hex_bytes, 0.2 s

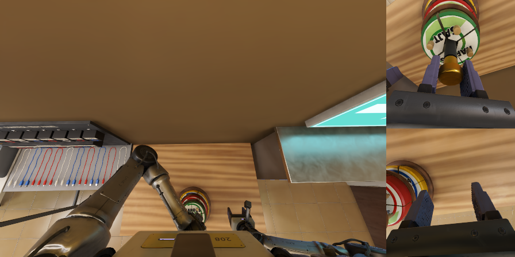R 220 768 -161, 0 92 38, 100 0 0, 64. L -1 682 -176, 0 100 0, -81 0 59, 35. Base. Head 0 69. Camera 1878, 0 93 36, 100 0 0

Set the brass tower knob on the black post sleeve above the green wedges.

8008008008008008005267FA7F67FC8027FDCDDFFF800800800800800
